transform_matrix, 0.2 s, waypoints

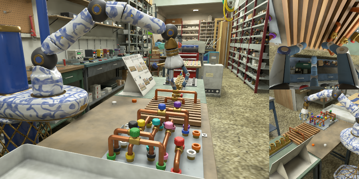R 656 205 133, 16 14 -98, 25 95 18, 48, tips 0 -33 147, 28 16 147, -27 16 147. Base. Camera 738 -719 338, -30 92 -24, 95 31 -1
matrix: -0.954 0.251 0.165 0.656 0.275 0.951 0.143 0.205 -0.121 0.182 -0.976 0.133; gripper: 0.048; thumb: 0.000 -0.033 0.147; index: 0.028 0.016 0.147; middle: -0.027 0.016 0.147
base: 0.000 0.000 0.000

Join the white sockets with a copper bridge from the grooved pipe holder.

matrix: -0.977 0.150 0.151 0.649 0.175 0.970 0.169 0.258 -0.121 0.191 -0.974 0.131; middle: -0.028 0.016 0.147
